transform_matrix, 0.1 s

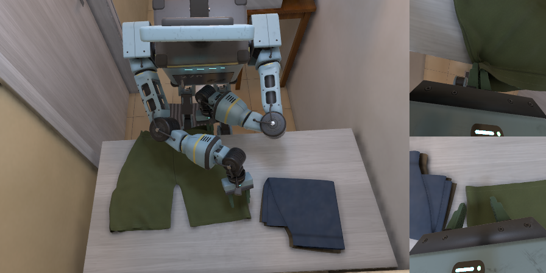R 631 122 68, 52 12 -85, 22 -98 0, 55. L 284 22 22, 35 8 -93, 1 -100 -8, 2. Base. Camera 896 7 1153, -46 -1 -89, 4 100 -3
right matrix: 0.827 0.220 0.518 0.631 0.184 -0.976 0.119 0.122 0.532 -0.003 -0.847 0.068; gripper: 0.055
left matrix: 0.937 0.010 0.349 0.284 -0.019 -0.997 0.077 0.022 0.349 -0.079 -0.934 0.022; gripper: 0.002
base: 0.000 0.000 0.000

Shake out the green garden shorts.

right matrix: 0.825 0.220 0.520 0.637 0.183 -0.975 0.123 0.135 0.534 -0.006 -0.845 0.059
left matrix: 0.937 0.010 0.348 0.284 -0.017 -0.997 0.076 0.022 0.348 -0.078 -0.934 0.022; gripper: 0.000
